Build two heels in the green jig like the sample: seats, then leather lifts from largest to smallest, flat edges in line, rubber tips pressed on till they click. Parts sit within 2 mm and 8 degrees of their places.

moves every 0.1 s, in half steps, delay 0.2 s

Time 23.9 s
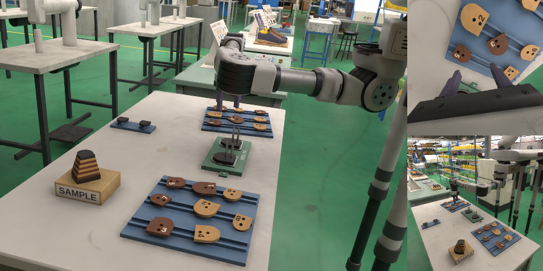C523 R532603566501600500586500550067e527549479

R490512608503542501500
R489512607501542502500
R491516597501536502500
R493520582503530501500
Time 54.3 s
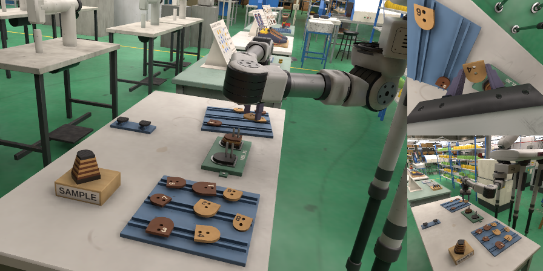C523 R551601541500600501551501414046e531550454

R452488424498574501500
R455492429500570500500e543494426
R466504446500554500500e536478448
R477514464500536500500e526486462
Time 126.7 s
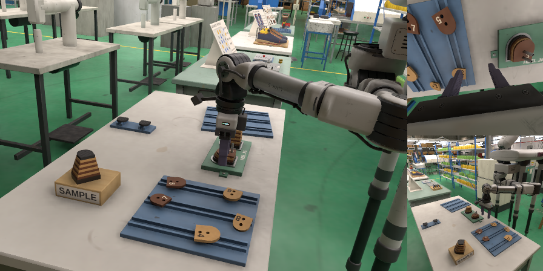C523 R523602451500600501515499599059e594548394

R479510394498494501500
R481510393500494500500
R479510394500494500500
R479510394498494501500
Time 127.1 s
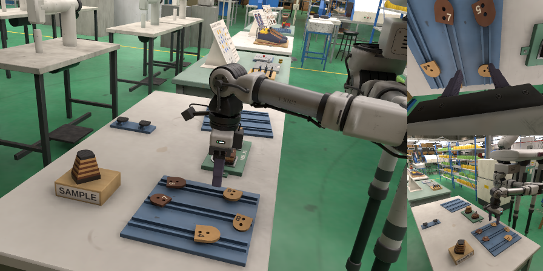C523 R519604429500600500511500599059e602549393

R480510396498494501500
R482514404
R485520418500496500500
R490524449e496518500
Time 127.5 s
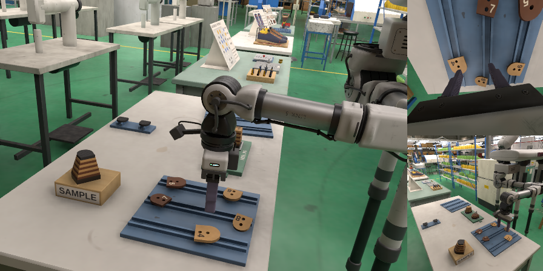C523 R515606410500600500507500600059e604550392

R494524476498498501500e502520499
R499516494
hold
R500500500
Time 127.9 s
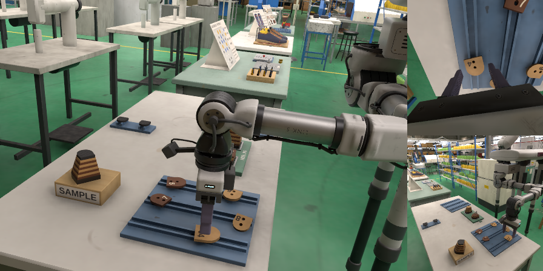C523 R513610401500600500506500600059e604553392

hold
R500500500
R500506500
R498514501
R497524499
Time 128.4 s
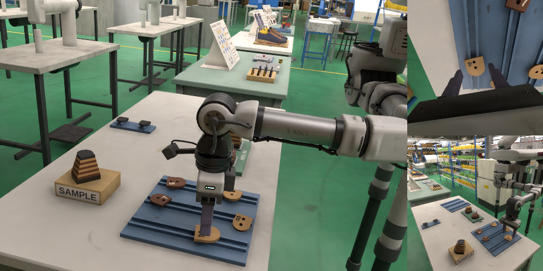C523 R514611401500600500506500600059e604554392

R497528499
R500524500
R501518502
R500510500
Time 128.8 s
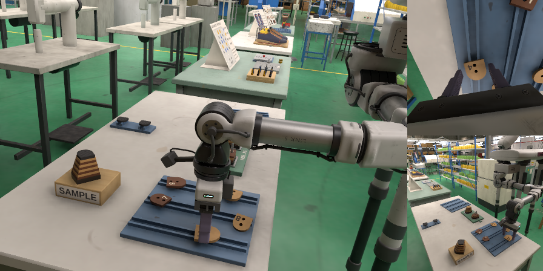C523 R513616400500600500506500600059e604556392

hold
hold
R500500500500500500479
hold
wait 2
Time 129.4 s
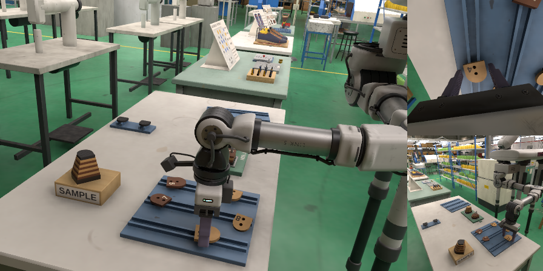C523 R513617400500600500506500600059e604557392

hold
hold
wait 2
R500488500
R501472502500504500500
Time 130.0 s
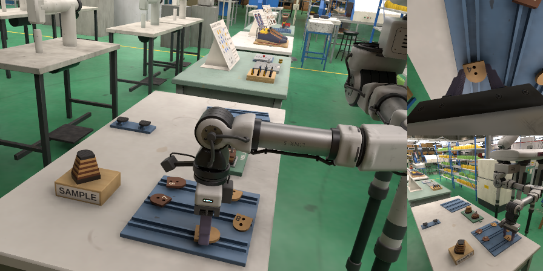C523 R513617400500600500506500600046e604557392

R501456506500524500500
R503448514500550500500
R507456535500570500500
R512472559500580500500
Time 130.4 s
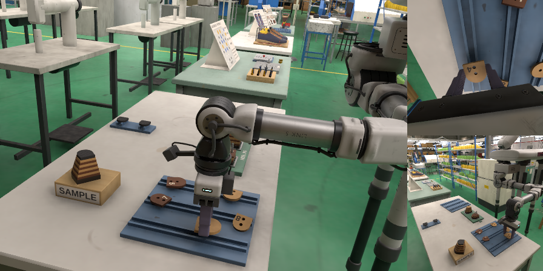C523 R513610402500600500523500597046e604553392

R515484573500582500500
R516488579500582500500
R515492582502584499500
R516492584502584499500e487504502
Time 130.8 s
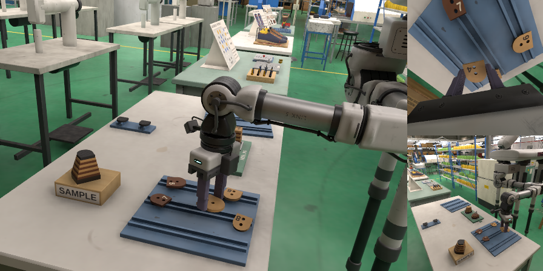C523 R516605415500600499572501570046e604550392

R516492584500584500500e479508504
R516492584500582500500e481502503
R515490582500582500500e473498505
R515492582500584500500
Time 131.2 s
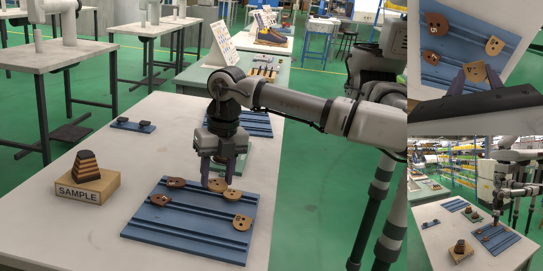C523 R519603433500600500599500517046e601551393

R515490582500584500500
R515494582502584499500
R515490582502582499500
R515490582500582500500
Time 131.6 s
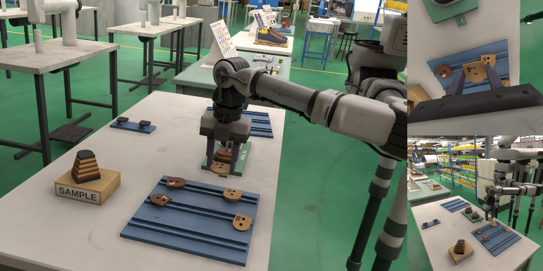C523 R522602450500600500591500458046e594550394

R515492582500584500500
R515492582500584500500e444504522
R515492582500582500500e444506522
R517490581500582500500e441506526
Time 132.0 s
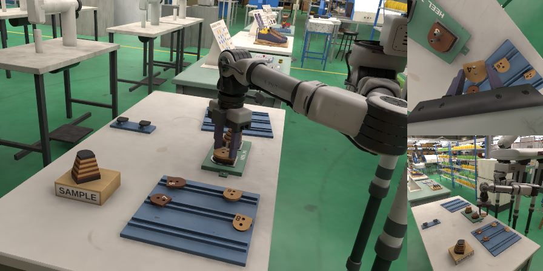C523 R525600465500600500558500418046e587550397

R516490579502582499500
R514494576502578499500
R510506560500560500500
R508516541500542500500
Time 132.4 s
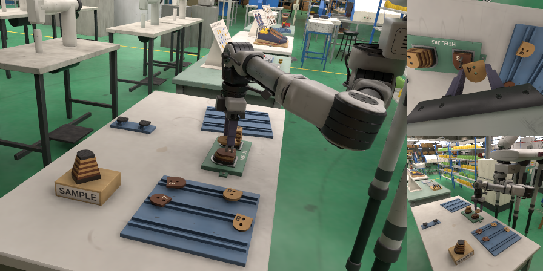C523 R528598481500600500503500400046e575550402

R504520521500522500500
R502516508
R501512502
R500508500
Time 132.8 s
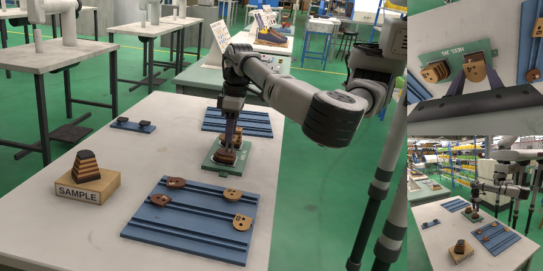C523 R530601489500600499477500403046e567552407

hold
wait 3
R500502500
R500506500
R500510500
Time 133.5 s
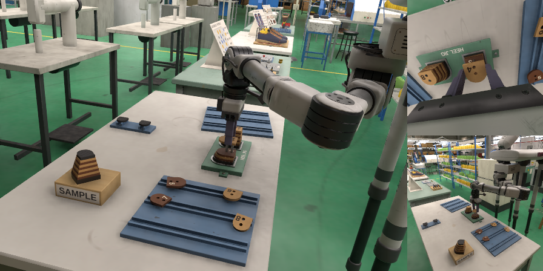C523 R530602489500600500477500403046e567553407

R500510500
R500510500
hold
hold
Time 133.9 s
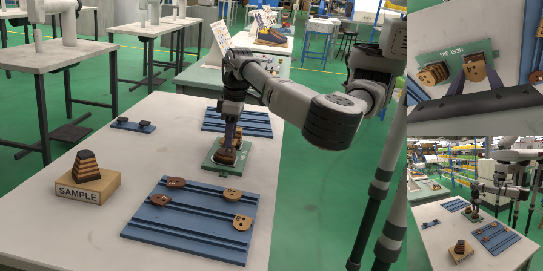C523 R530604489500600500477500403046e567554406

hold
R500506500
R500516500
R500524500
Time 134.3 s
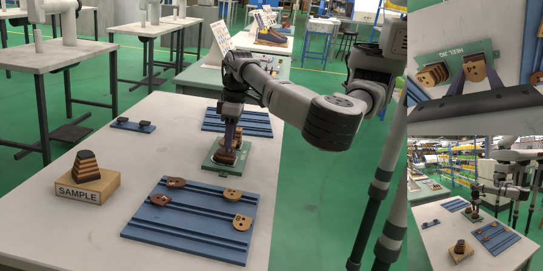C523 R530605489500600500477500403046e567554406

R500524500
R500522500
R500516500500500500510
R500510500
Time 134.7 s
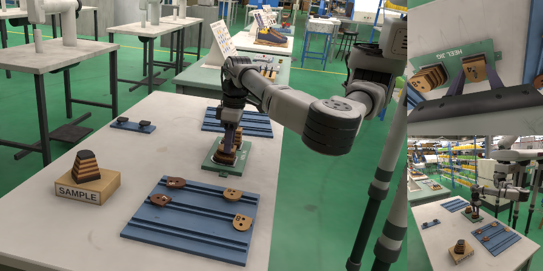C523 R530610489500600500477500403046e567556406

hold
hold
hold
hold
